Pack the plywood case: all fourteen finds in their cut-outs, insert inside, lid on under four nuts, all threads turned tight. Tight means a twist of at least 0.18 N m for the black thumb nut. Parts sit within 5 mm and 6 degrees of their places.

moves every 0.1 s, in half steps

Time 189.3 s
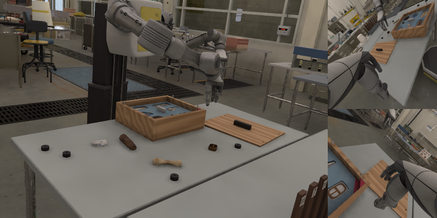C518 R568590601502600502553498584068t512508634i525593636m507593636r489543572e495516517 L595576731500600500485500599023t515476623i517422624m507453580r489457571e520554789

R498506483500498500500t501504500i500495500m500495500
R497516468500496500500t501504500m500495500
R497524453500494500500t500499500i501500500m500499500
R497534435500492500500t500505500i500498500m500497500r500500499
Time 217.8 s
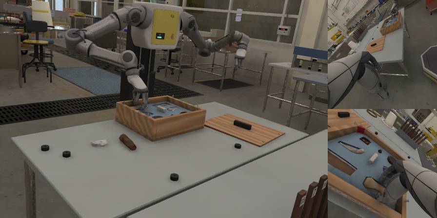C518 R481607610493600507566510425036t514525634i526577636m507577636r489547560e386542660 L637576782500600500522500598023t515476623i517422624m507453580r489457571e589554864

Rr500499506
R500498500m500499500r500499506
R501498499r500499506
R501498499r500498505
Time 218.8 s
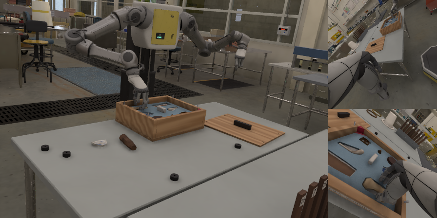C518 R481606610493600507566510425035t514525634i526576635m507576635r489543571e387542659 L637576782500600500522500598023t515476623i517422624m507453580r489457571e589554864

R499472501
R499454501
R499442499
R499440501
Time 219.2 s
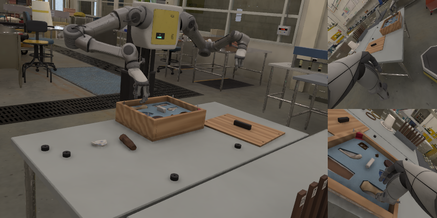C518 R481596609493600507566509425035t514525634i526576635m507576635r489543571e385536657 L637576782500600500522500598023t515476623i517422624m507453580r489457571e589554864

R499448501
R499464501
R500480500
hold
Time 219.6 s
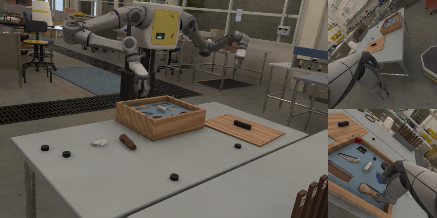C518 R481590609493600507566510425035t514525634i526576635m507576635r489543571e384530656 L637576782500600500522500598023t515476623i517422624m507453580r489457571e589554864

hold
hold
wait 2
B500495500
B500485500
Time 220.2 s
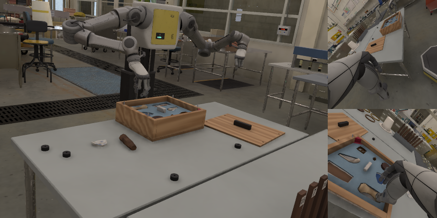C518 R481590609493600507566510425035t514525634i526576635m507576635r489543571e384530655 L637576782500600500522500598023t515476623i517422624m507453580r489457571e589554864

R496500499 B500474500
B500464501
B500455501
B500446500
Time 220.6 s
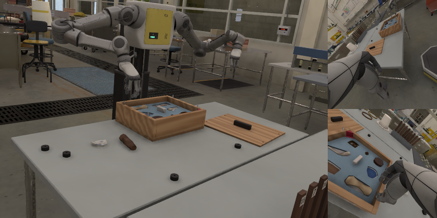C518 R469590598493600507566510425035t514525634i526576635m507576635r489543571e374530646 L624576771500600500522500598023t515476623i517422624m507453580r489457571e578554855

B500440500
B501436501
B501432501
B500430501
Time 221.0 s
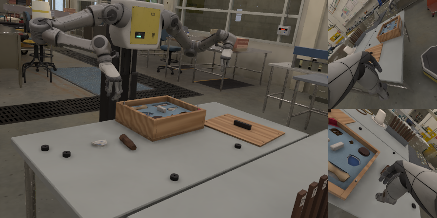C518 R449590579493600507566510425035t514525634i526576635m507576635r489543571e354530627 L604576752500600500522500598023t515476623i517422624m507453580r489457571e558554837

B500430500
B500431500
R497498503 B500436500
B500441501
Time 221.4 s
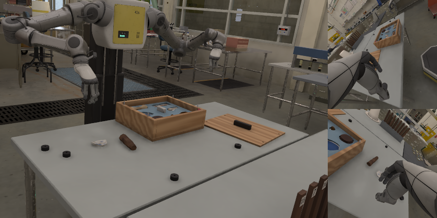C518 R430590562494600507566510426035t514525634i526576635m507576635r489543571e333530608 L585576735500600500522500598023t515476623i517422624m507453580r489457571e537554818

B500448501
B500456501
B500466500
B501475500
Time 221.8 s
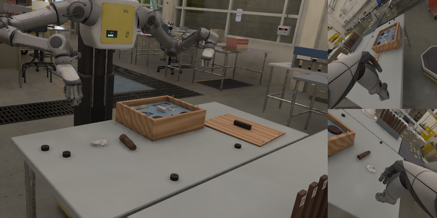C518 R415590548494600507566510426035t514525634i526576635m507576635r489543571e319530595 L570576722500600500522500598023t515476623i517422624m507453580r489457571e522554805

B500486500
hold
hold
hold
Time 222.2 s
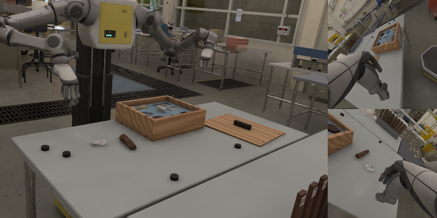C518 R414590548493600507566510426035t514525634i526576635m507576635r489543571e316530593 L569576721500600500521500598023t515476623i517422624m507453580r489457571e520554803

hold
hold
R504504498500496500500i500501500m500501500
R514506499499490499500t499496500i500504500m500505500
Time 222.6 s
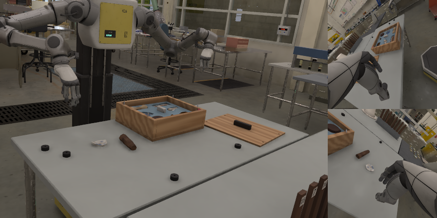C518 R415591547493600507568510427036t514524634i526577636m507577635r489543571e317530592 L569576721500600500522500598023t515476623i517422624m507453580r489457571e520554803

R530510497499480499500
R542516495499472499500i500503500m500503500
R562524491498460496500
R575532489498452496500
